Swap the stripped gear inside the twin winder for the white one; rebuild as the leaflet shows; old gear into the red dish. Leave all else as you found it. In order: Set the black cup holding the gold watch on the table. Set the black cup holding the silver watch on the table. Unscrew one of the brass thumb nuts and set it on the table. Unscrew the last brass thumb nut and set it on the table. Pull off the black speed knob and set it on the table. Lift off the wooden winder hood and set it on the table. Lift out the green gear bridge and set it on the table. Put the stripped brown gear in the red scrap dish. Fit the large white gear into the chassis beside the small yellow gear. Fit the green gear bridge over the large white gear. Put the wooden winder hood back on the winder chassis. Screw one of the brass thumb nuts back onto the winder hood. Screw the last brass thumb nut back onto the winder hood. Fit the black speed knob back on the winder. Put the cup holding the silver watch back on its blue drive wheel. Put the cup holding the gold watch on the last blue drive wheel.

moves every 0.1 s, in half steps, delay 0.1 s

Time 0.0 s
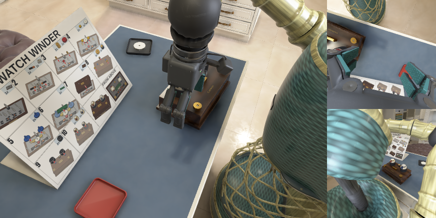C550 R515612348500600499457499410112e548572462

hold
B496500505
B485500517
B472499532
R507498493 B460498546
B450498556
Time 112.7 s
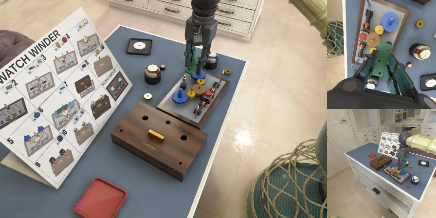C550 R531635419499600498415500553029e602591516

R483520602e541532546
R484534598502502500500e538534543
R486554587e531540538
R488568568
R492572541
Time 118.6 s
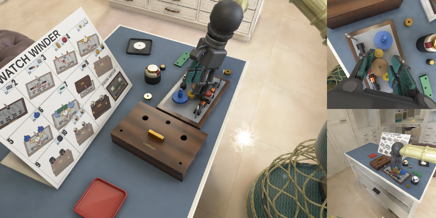C550 R531645401476596488462502592046e601589514

R469448453500496500500
R451464427500492500500
R438486415502486502500
R438498413500482502500
R440502415498482502500e441508425
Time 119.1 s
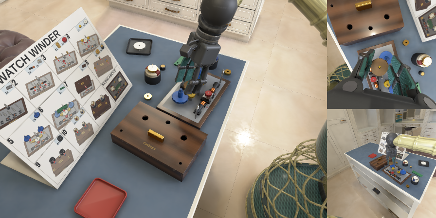C550 R521634387477597488456501590046e592582499

R440506413498484502500e442512423
R440508413498486502500e446510420
R440508413498486502500e449510417
R440508415498486502500e453512414
R438508413500486502500e454518410
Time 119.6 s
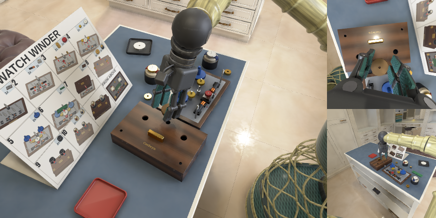C550 R505635363479596484443501582046e576584476

R438506413500486502500
R440508413498486502500
R440508413499486504500
R438508415499486504500
R438506413498486502500
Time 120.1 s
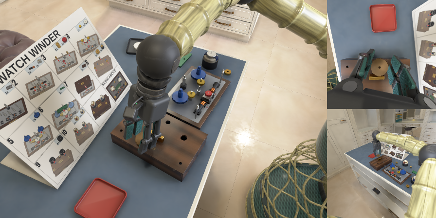C550 R488637339482596481432501574046e564590449

R440510413500486502500
R440514415501484504500
R443520418499482504500
R450532429498488502500
R461544445
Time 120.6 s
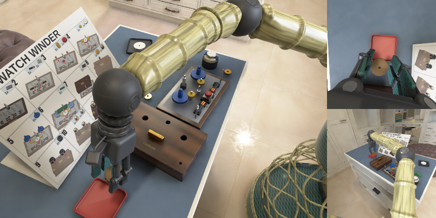C550 R471640315484596479422501562046e559599418

R477536470
R490524490
R496512501
R500508500
R500504500
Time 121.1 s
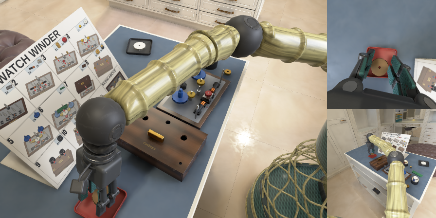C550 R465649308484596478421501561046e558606406

hold
hold
hold
R498494500500508500500
R496490501500520500500
R494490501500538500500
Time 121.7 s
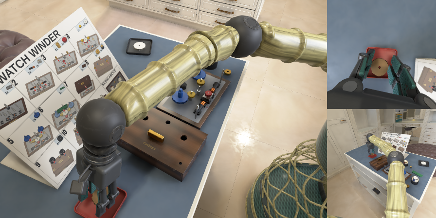C550 R465649308484596478422501563046e558605406

R491492504500554500500
R491494504500556502500
R494498501500548502500
R496504501500528500500
R494508501500510500500
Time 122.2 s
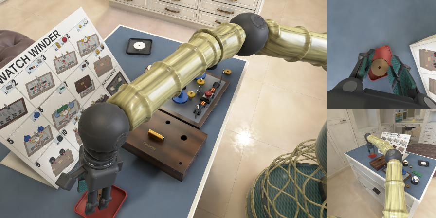C550 R463647308476596487457501590046e560601402

R497508503
R500506500
hold
R500502500
hold
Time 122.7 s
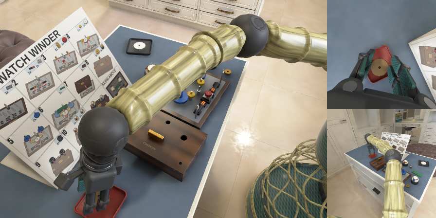C550 R462649309475596488461501592046e560602401

hold
hold
R502510500
R500520500500502500500
R500524502
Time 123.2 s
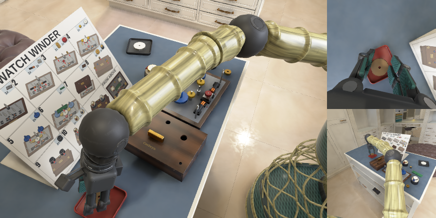C550 R462651309475596488461501592046e560602402

R500524502
R500520500
R500518500
hold
hold
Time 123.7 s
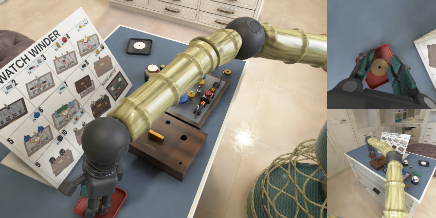C550 R462656309475596488462501593046e559605403

hold
R500502500502500500510
R500502500502500500509
hold
hold
R500486500
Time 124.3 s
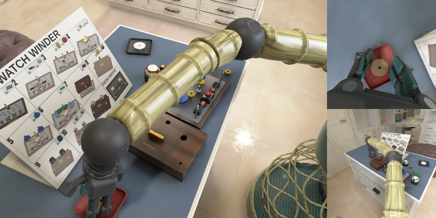C550 R462657309476596489462501593055e559605403

R500468500
R506444509
R514422528
R522422555
R531440577
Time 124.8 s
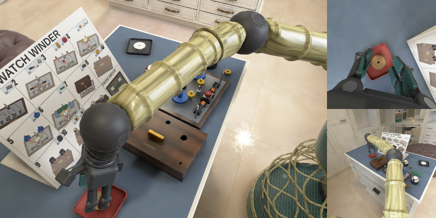C550 R464645311476596489462501593055e560599405

R536466590
R540482598
R542492599500502498500
R542500599
R542504599
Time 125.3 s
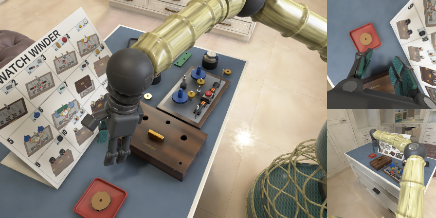C550 R474636336474596489463501593055e563588436

R542504599
R542504599
R541504602
R539506602500502498500
R535506603
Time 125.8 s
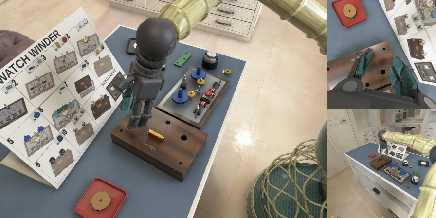C550 R485636363474596489463501593055e571585466

R527504605
R519502604
R511504606501502496500
R503506608
R495506608
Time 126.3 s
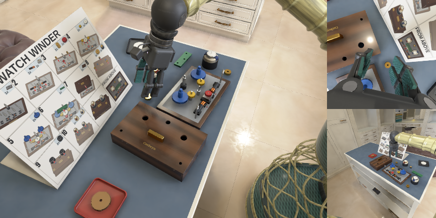C550 R492637392475596489464501593055e583587490

R488504605e532528561
R482502604
R479504603
R479502603502502500500
R480502605
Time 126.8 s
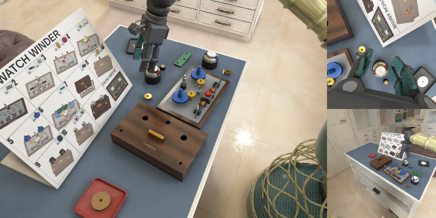C550 R488638421476596489464502593055e592593507

R479502603
R479502603500502500500
R479506603
R481510602
R482522594e516528527
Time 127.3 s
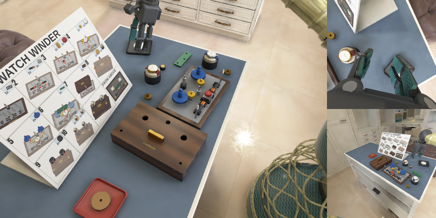C550 R482639451476596489466502594055e599598517

R484536577
R489540554
R495528524
R499516504
R500508498
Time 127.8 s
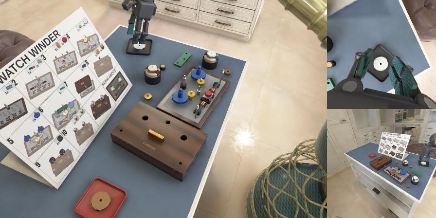C550 R478648469476596489466502594055e602604522

R502504500
R502502500
hold
hold
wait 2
R496516501
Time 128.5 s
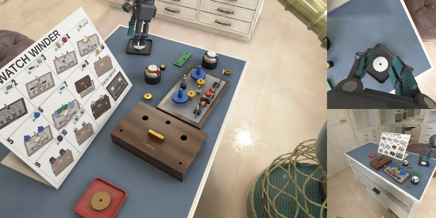C550 R478649469475596490466501594055e603605522

R493530504
R495532503
R498522502
R502512500
R502506498
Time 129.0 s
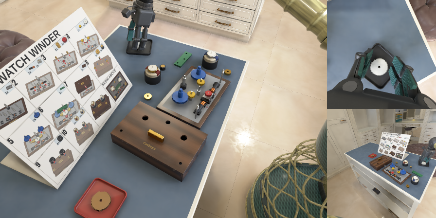C550 R477655470475596490466501594055e602607523

hold
hold
R500498500500500500477
hold
hold
